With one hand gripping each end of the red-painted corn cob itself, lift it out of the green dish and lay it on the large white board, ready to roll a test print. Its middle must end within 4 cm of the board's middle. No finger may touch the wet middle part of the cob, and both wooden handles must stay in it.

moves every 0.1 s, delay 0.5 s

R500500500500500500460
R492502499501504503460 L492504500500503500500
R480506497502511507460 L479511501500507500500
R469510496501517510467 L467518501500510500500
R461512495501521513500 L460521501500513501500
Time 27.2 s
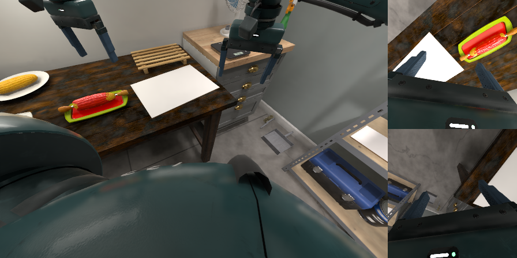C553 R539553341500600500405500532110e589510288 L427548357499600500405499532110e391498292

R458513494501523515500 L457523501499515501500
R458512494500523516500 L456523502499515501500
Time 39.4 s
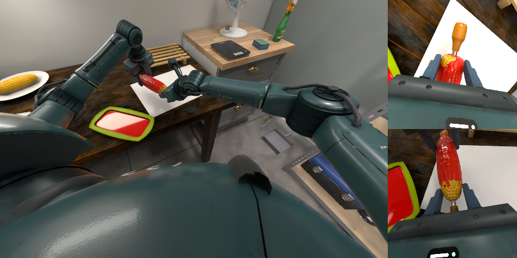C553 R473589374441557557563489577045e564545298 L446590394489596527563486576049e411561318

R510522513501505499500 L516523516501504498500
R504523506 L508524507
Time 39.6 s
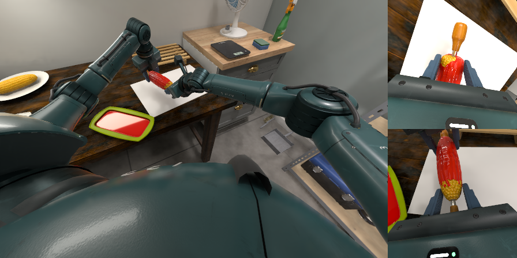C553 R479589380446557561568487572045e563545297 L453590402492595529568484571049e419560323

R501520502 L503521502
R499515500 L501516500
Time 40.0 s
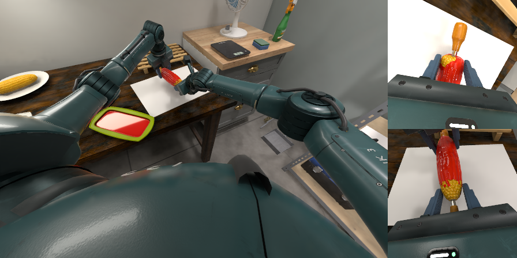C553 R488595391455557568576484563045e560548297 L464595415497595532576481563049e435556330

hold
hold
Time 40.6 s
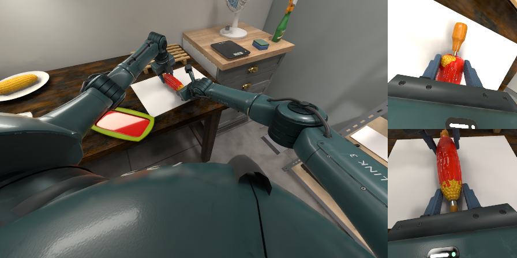C553 R488602392455556570576483563045e557553296 L465603417498594533576480562049e438559330

R499502499499500500504 L501504499499500499504
R500500498499500500515 L500500499500499500517
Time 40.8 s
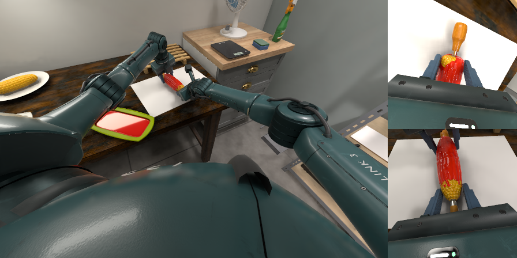C553 R488602392455556570576483563045e557553296 L465603417498594533576480562049e438559330

R505493494 L499489497
R508486489500500500524 L499477494500499500540
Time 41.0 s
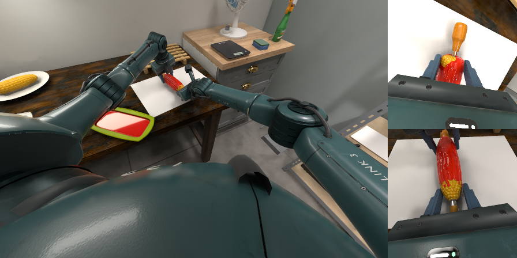C553 R488602392455556570576483563045e557553296 L465603417498594533576480562049e438559330

R511478484e532484501 L499465491499498499500
R513471481e535480500 L495461486497496498534
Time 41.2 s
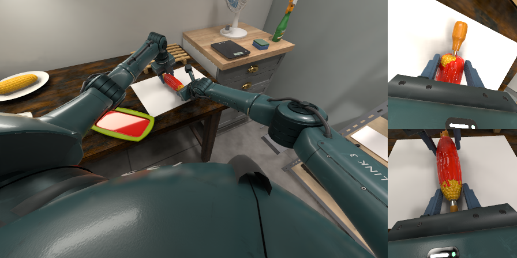C553 R488602392455556569576483563049e557553296 L466603417499595533576480561058e438559330

R514467479e535480498 L485468476496494498500e482499496
R513467479e530481497 L474479467495493499500
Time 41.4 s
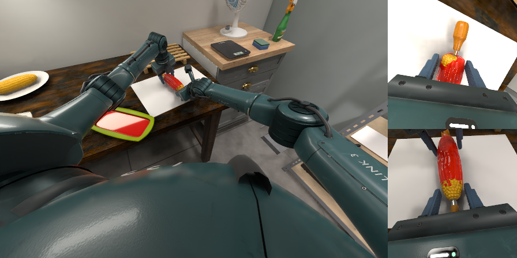C553 R488602391455557569576483563056e557553296 L466603416498594533576480562063e438559329

R512470482 L467491463495492499500
R510475485 L465499461495492498500
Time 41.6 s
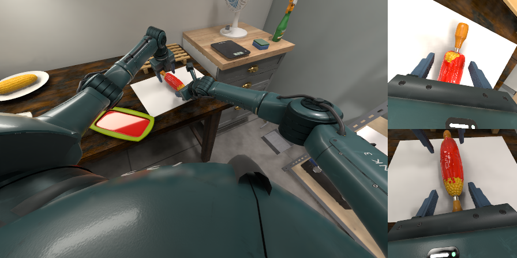C553 R490598388455557569576483563073e562551296 L466596415498594533575480563081e436558329

R508480488 L464501461494492498500e459505478
R506485491 L464501461494492499500e455494476
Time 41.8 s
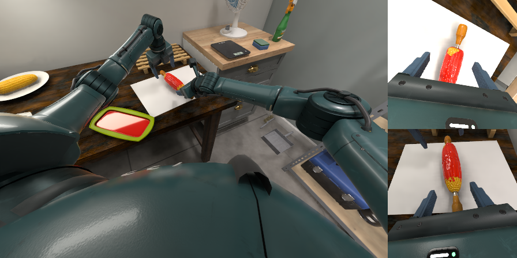C553 R493591384455556569576483563075e570547297 L464588411499595530572480566099e434556330

R503493496 L464501460495492499500e453487473
R501498499 L464502460495492499500e457488470
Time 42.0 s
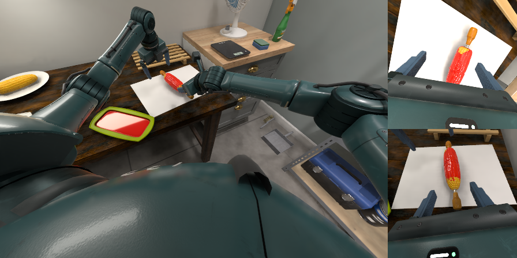C553 R496584379455556570576483563075e577542296 L458584403498596527568481571110e427557328

L464502461494492499500
L464501461494492499500
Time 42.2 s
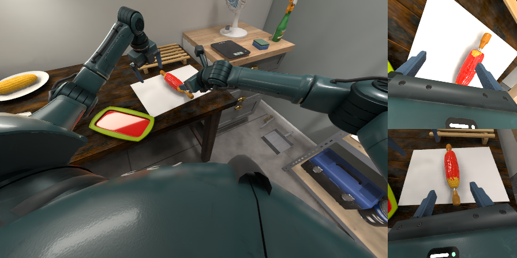C553 R498579376455556569576483563075e582539295 L450584394498597524563483575110e419560323

L464501460495492499500
L464501460495492500500
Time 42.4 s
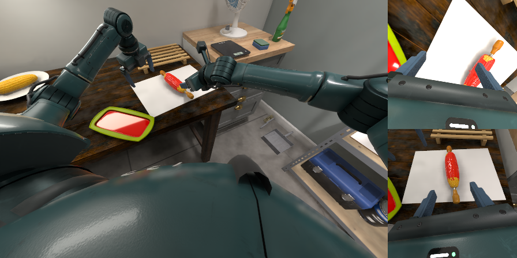C553 R499576375455557569576483563075e584537294 L442584386497598520559485580110e409559318

L465501461495492500500
L468502464495492500500
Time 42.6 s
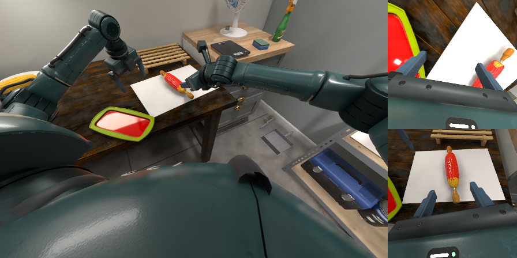C553 R499576374455557569576483563075e585537294 L434584377497598517553487584110e399557311

L474509470495493500500e489441469
L481517478496494499500
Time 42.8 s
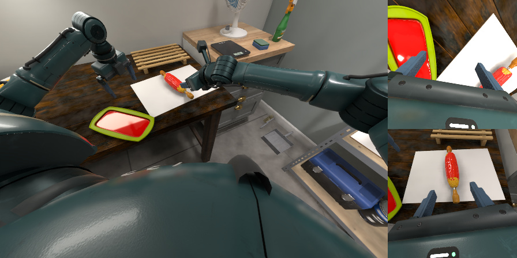C553 R499576374455557569576483563075e585537294 L426584368497599513548490587110e391553304

L489521489497495499500
L496520496498496500500
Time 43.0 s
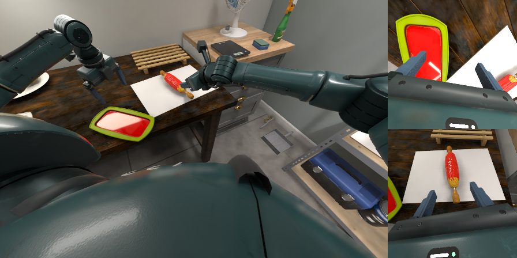C553 R499576374455557569576483563075e585537294 L420584362496599510544492590110e383546294

L499511499
hold
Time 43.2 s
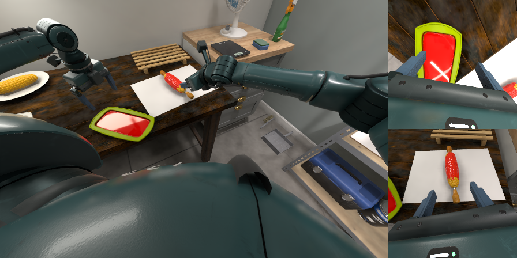C553 R499576375455557569576483563075e585537294 L413585354495600507538496592110e378531285

L500500500
hold
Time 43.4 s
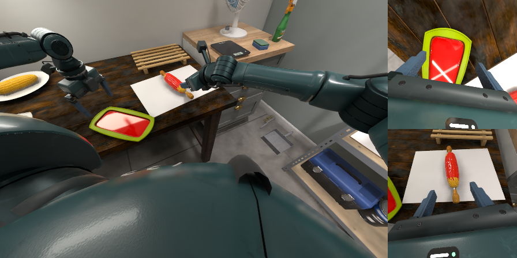C553 R499576374455557569576483563075e585537294 L408590348496600503533499594110e377522280

L500503499
L499511496
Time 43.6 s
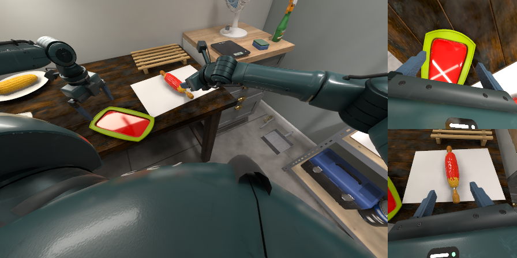C553 R499576374455557569576483563075e585537294 L408594347496600502530500595110e377522281

L498519494
L499523496
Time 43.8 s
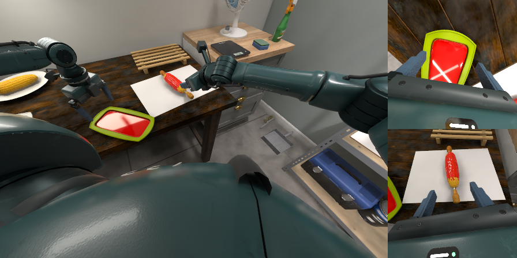C553 R499576374455557569576483563075e585537294 L407594347495600502530500595110e377522281

L500522499
L500517500500499500500
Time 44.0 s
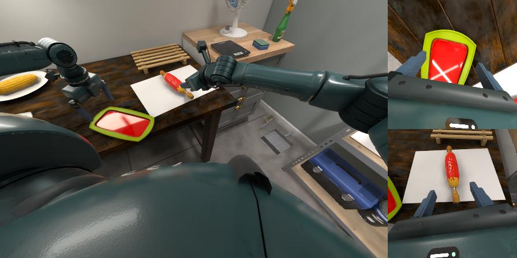C553 R499576374455557569576483563075e585537294 L407594347496600502530500595110e377523281

L500511500
L498505500
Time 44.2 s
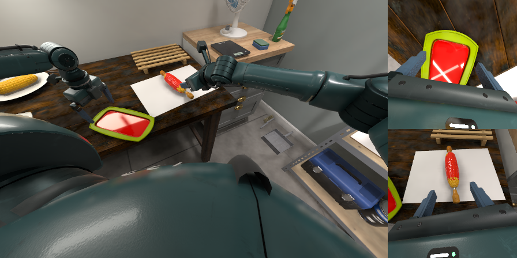C553 R499576374455557569576483563075e585537294 L407597346495600502530500595110e377522281

L496506499500499500500
R499501501 L492506498500498500500
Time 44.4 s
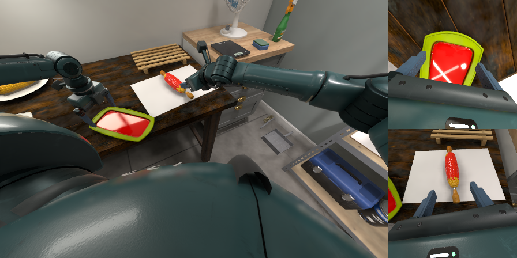C553 R499576374455557569576483563075e585537294 L407602345495600502530500595110e377523281

L489505497501497500500
L487505497501497500500
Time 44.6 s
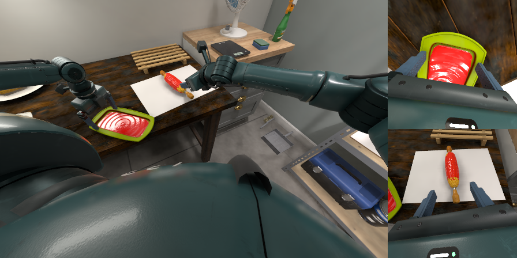C553 R499576374455557569576483563075e585537294 L407605345495600501530500596110e377524282

L485505497501497500500
L483505496501496500500
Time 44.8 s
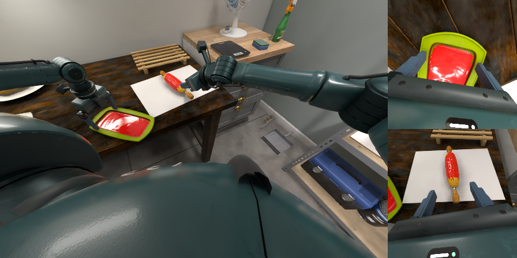C553 R499576375455557569576483563075e584537294 L407605345495600501529500596110e377525282

L481506497501494500500
L479506497501494500500
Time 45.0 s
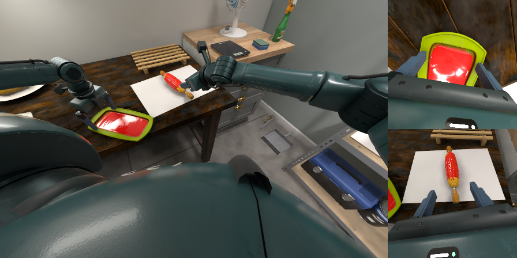C553 R499576375455557569576483563075e584537294 L405605345495600501527501596110e377524282

L478505498501494500500
L477506499501493500500
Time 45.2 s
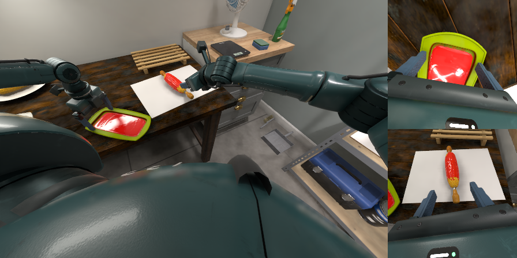C553 R499576375455557569576483563075e584537294 L402605344495600501525501597110e377522281

L478506500501492501500
L477505501501491501500
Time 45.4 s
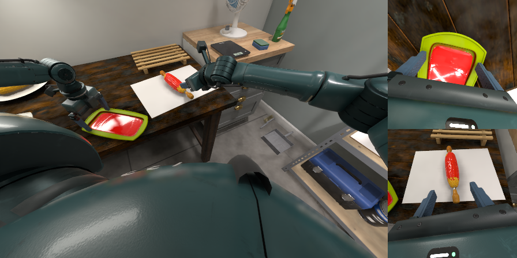C553 R499576375455557569576483563075e584537294 L398605343495600500521501598110e377519280

L478506502501490500500
L479506503501490500500
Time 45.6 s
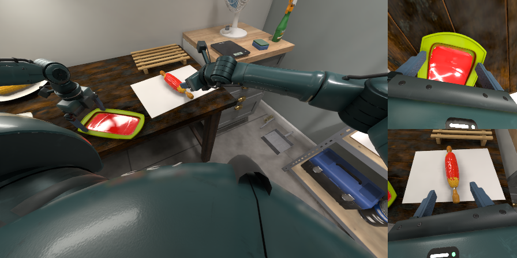C553 R499576375455557569576483563075e584537294 L394605343495600500517501599110e377517279

L481506505501490501500
L483506507501490501500
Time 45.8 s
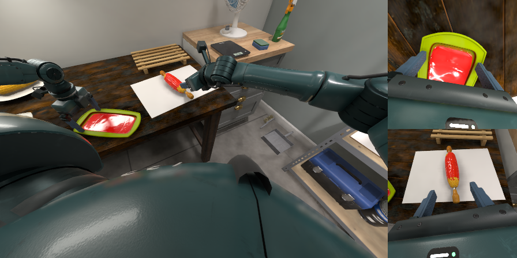C553 R499576375455557569576483563075e584537294 L389605343496600500511501599110e377516278

L485506508501490500500
L486505509501490500500
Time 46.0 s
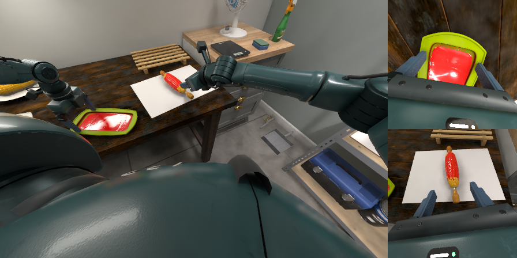C553 R499576375455557569576483563075e584537294 L385605343495600499504501600110e377516277

L489505509501490501500
L491505510501490501500
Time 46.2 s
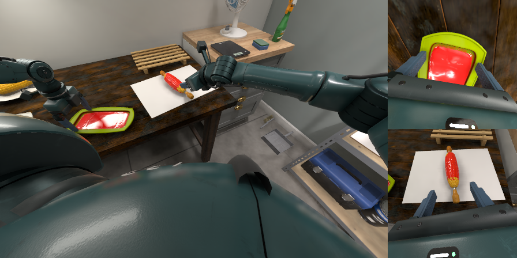C553 R499576375455557569576483563075e584537294 L381605344496600499496501600110e377516278

L493505510501491500500
L494505510501492500500
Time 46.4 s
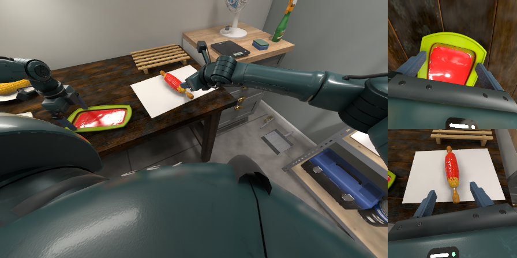C553 R499576375455557569576483563075e584537294 L377605345496600499488501599110e377517278

L495505509500492501500
L497505509500493501500
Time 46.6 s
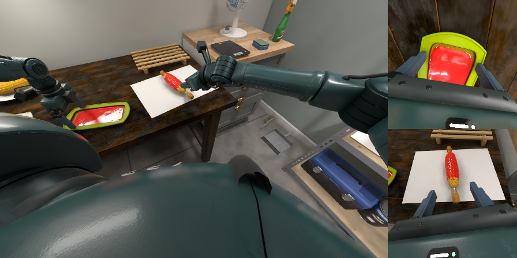C553 R499576375455557569576483563075e584537294 L375605347496600498480501598110e377519279

L497505508501494500500
L498505508501494500500
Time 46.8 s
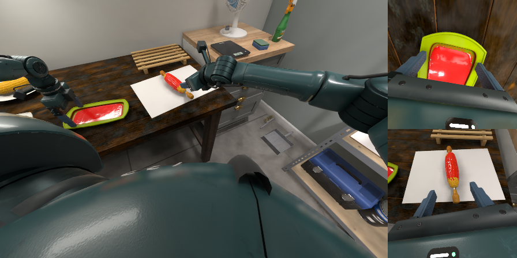C553 R499576375455557569576483563075e584537294 L373605349496600498473501596110e377521280

L498505507500495500500
L499505507500496500500
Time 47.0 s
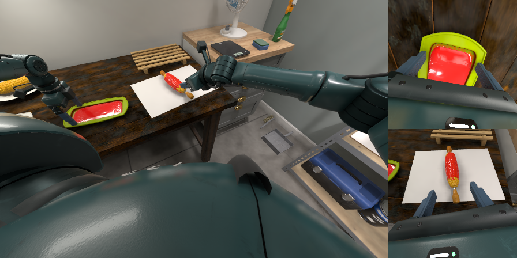C553 R499576375455557569576483563075e584537294 L372605351496600498467501595110e377524281

L499505505500497501500
L500505504500498501500
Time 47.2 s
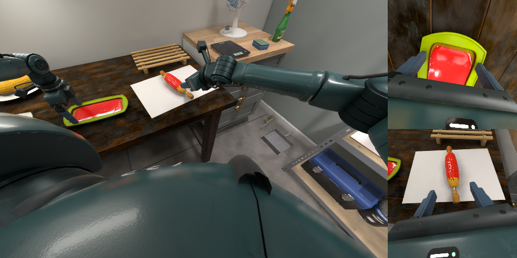C553 R499576375455557569576483563075e584537294 L371605353496600498463501593110e377527283

L500503503500498500500
L500495503
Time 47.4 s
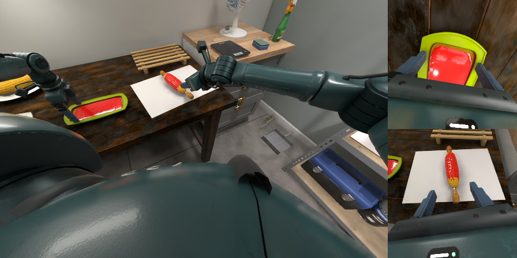C553 R499576375455557569576483563075e584537294 L371605354496600498459501591110e377529284

L500484501
L500471500
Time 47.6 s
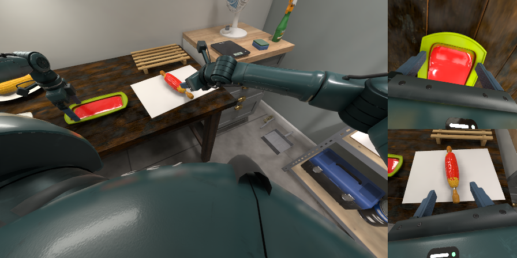C553 R499576375455557569576483563075e584537294 L370605356496600497456500590110e377531284

L500466500
L500469500
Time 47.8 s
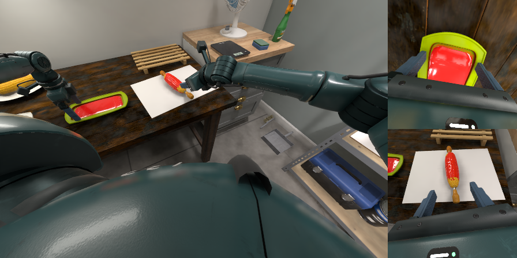C553 R499576375455557569576483563075e584537294 L370605356495600497455501589110e377532285

L500473500
L500478500
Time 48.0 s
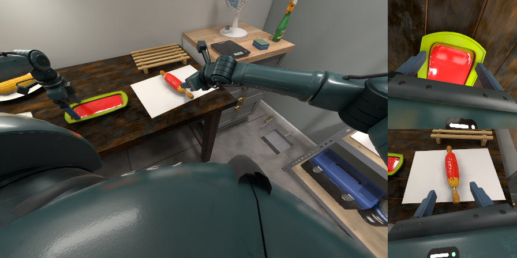C553 R499576375455557569576483563075e585537294 L371604356496600497454501589110e378532285

L500484500
L500492500
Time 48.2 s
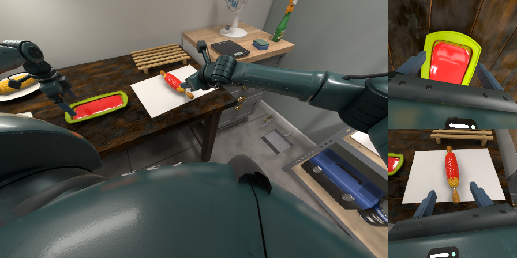C553 R499576375455557569576483563075e585537294 L370596357496600497454500589110e377530284

hold
hold
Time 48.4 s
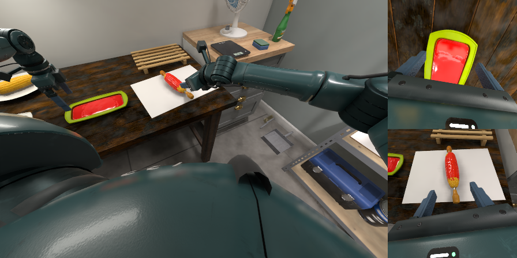C553 R499576375455557569576483563075e585537294 L371590357496600497454500589110e377528283

hold
hold
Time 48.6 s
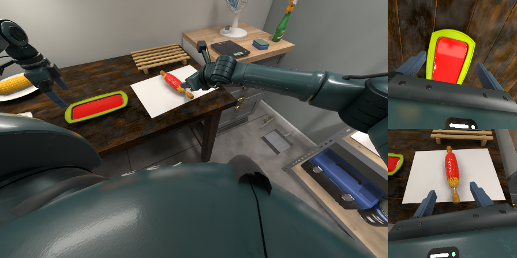C553 R499576375455557569576483563075e585537294 L371586357496600497454500589110e377528283

hold
hold
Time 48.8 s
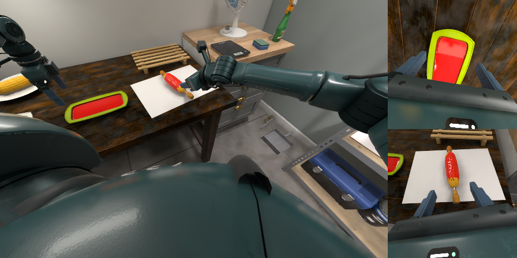C553 R499576375455557569576483563075e585537294 L371584357496600497454500589110e377528283

hold
hold
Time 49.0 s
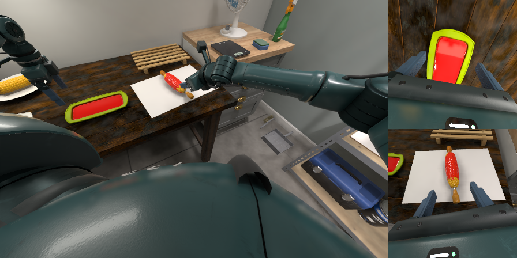C553 R499576375455557569576483563075e585537294 L371584357496600497454500589110e377528283

hold
hold
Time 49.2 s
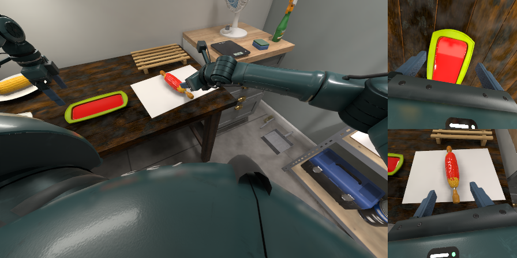C553 R499576375455557569576483563075e585537294 L371584357496600497454500589110e377528283

hold
hold
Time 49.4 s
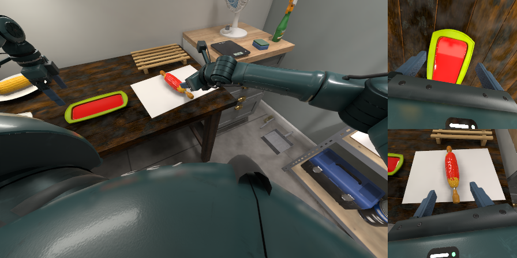C553 R499576375455557569576483563075e585537294 L371584357496600497454500589110e377528283

hold
hold
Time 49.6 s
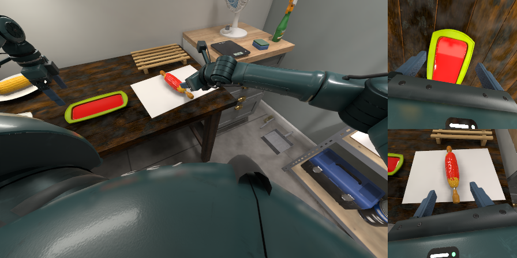C553 R499576375455557569576483563075e585537294 L371584357496600497454500589110e377528283

hold
hold
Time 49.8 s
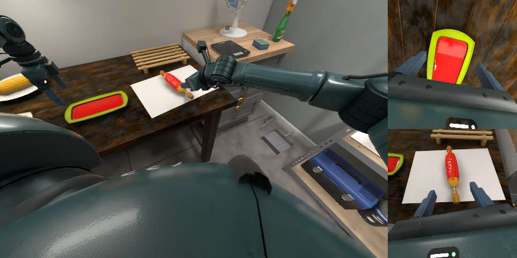C553 R499576375455557569576483563075e585537294 L371584357496600497454500589110e377528283

hold
hold
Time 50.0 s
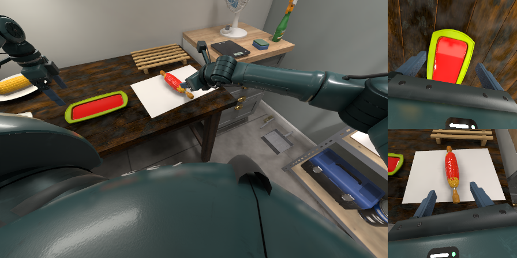C553 R499576375455557569576483563075e585537294 L371584357496600497454500589110e377528283

hold
hold
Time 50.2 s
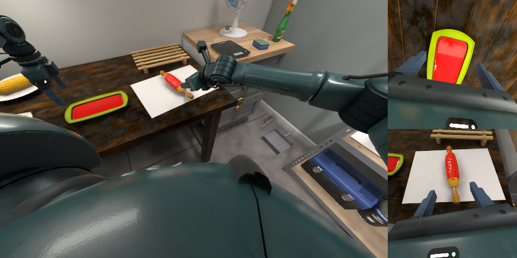C553 R499576375455557569576483563075e585537294 L371584357496600497454500589110e377528283

done
